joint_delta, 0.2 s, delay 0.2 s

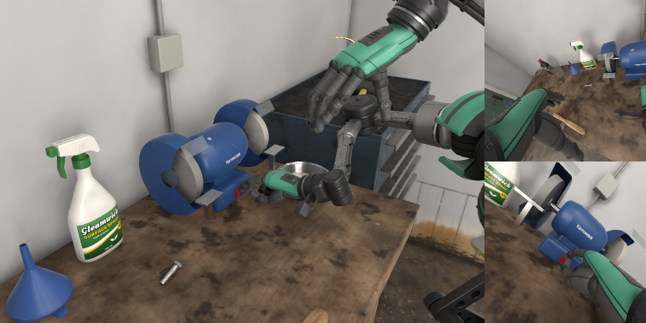R joints 84 65 -89 126 10 -106 104, 528 -332 891, 35 -39 -85, 57 -63 53, 0, tips 33 78 95, 29 106 120, 5 40 64, -10 38 59, -22 38 55. L joints 139 13 -76 83 -91 104 -110, 460 -44 1230, 0 -1 -100, -100 0 0, 96, tips 15 12 123, 21 -106 124, 4 -106 125, -13 -107 122, -28 -104 102. Torso joints 184. Camera 717 466 1444, -15 -87 -47, -98 18 -1

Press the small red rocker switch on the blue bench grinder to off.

R548523582563695501429500t501501500i500507499m500500500r500500500l500500500 L496502499504499498502500 T502
